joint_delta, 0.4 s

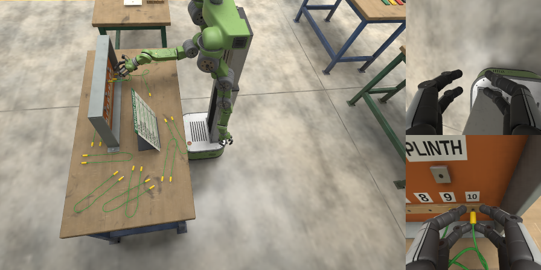R joints -9 -31 67 59 157 41 -87, 643 -140 943, 87 1 -50, 1 -100 0, 22, tips 18 -19 146, 18 19 146, -18 8 143, -18 -10 144. L joints -17 -39 18 21 0 -20 -153, -147 275 491, -27 11 -96, 96 1 -27, 40, tips 18 28 147, 18 -28 147, -18 -28 147, -18 28 147. Torso joints 751. Base. Camera 302 1073 2112, -14 -48 -87, -99 14 8

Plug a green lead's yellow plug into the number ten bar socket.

R501514496489501500499501i500500500m500493496r500506498 L500500501500501499500501t500500500i500500500m500500500r500500500 B500500500
